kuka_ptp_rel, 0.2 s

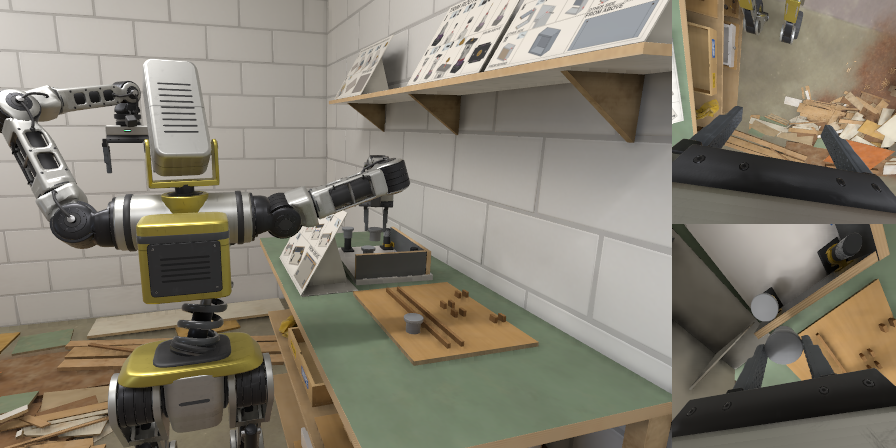R joints 16 108 -18 85 -72 90 14, 324 -580 1040, 0 0 -100, -43 -90 0, 48. L joints 154 29 -122 89 -37 99 -132, 375 153 1245, 0 0 -100, 0 100 0, 110. Torso joints 401. Base. Camera -993 -49 1371, 93 -28 -22, -28 -96 1

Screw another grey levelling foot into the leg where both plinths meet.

R: PTP_REL {A1 -0.08, A2 -0.04, A3 0.08, A4 -0.06, A5 -0.02, A6 0.01, A7 -0.02}
R: GRIP(43.6)
SET_base({forward 47.8, left 0.0, turn_left -0.02})
